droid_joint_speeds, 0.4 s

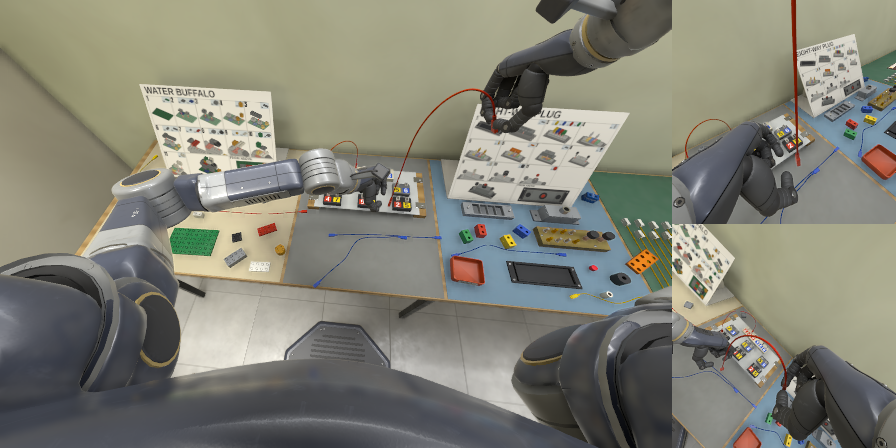R joints 57 98 -54 100 91 -98 32, 454 -221 472, -15 1 -99, 96 23 -14, 0, tips 18 34 107, 19 55 108, 6 45 63, -10 43 56, -22 42 51. L joints 28 66 -92 101 45 -51 73, 462 -80 230, -15 -47 -87, -96 29 1, 12, tips 17 -27 107, 17 -66 107, 6 -43 74, -10 -40 66, -21 -40 59. Torso joints 648. Base. Camera 101 5 730, 49 5 -87, 9 -100 0

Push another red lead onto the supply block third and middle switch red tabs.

[0.00, -0.01, -0.01, 0.01, -0.01, 0.01, 0.00, 1.00, 0.000, 0.000, 0.000, 0.000, 0.000, 0.000, 0.000, 0.000, 0.000, 0.000, 0.000, 0.000, 0.000, 0.000, 0.000, -0.18, -0.02, 0.02, -0.06, -0.12, -0.05, 0.14, 0.86, 0.000, 0.000, 0.000, 0.000, 0.000, 0.000, 0.000, 0.000, 0.000, 0.000, 0.000, 0.000, 0.000, 0.000, 0.000, 0.004, 0.000, 0.000, 0.000]
